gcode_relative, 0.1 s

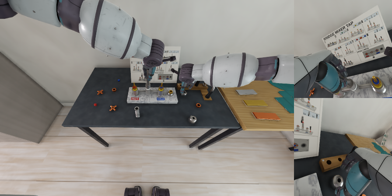R 738 -292 852, 1 -1 -100, 63 -77 2, 60, tips 21 18 153, 34 98 154, 9 99 155. L 716 -1 981, -1 1 -100, -95 -31 0, 5, tips 22 -48 152, 34 -72 153, 8 -76 153. Base. Head 1 52. Camera 201 2 1408, 62 1 -78, 2 -100 0

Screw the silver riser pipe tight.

T1 G91 G1 X0.0 Y0.0 Z0.0 A0.0 B0.0 C0.0 S59.8
T2 G91 G1 X0.5 Y0.5 Z0.9 A-0.3 B-0.4 C-10.9 S0.0
